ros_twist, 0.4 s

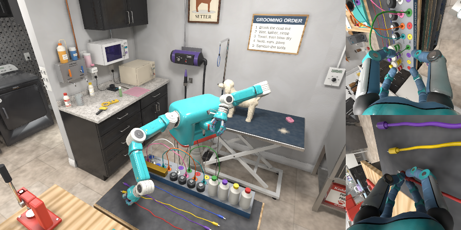R 304 -693 947, -57 -35 -74, 82 -32 -47, 6, tips 0 -4 123, 15 0 123, 0 16 123, -7 0 123. L 323 -93 1211, 28 -53 -80, -88 18 -43, 44, tips 0 29 123, 29 0 123, 0 -29 123, -29 0 123. Base. Camera 1127 -845 1923, -77 42 -48, 49 87 -1

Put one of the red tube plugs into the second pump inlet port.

right_twist: {linear: {x: 0.012, y: 0.012, z: 0.042}, angular: {x: -0.06, y: -0.07, z: 0.09}}
right_gripper: {position: 0.000}
right_thumb: {thumb_x: 0.000, thumb_y: 0.000, thumb_z: 0.000}
right_index: {index_x: 0.000, index_y: 0.003, index_z: 0.000}
right_middle: {middle_x: -0.003, middle_y: -0.001, middle_z: 0.000}
right_ring: {ring_x: 0.000, ring_y: 0.000, ring_z: 0.000}
left_twist: {linear: {x: 0.000, y: 0.000, z: 0.000}, angular: {x: 0.00, y: 0.00, z: 0.00}}
left_gripper: {position: 0.044}
left_thumb: {thumb_x: 0.000, thumb_y: 0.000, thumb_z: 0.000}
left_index: {index_x: 0.000, index_y: 0.000, index_z: 0.000}
left_middle: {middle_x: 0.000, middle_y: 0.000, middle_z: 0.000}
left_ring: {ring_x: 0.000, ring_y: 0.000, ring_z: 0.000}
cmd_vel: {linear: {x: 0.000, y: 0.000}, angular: {z: 0.000}}
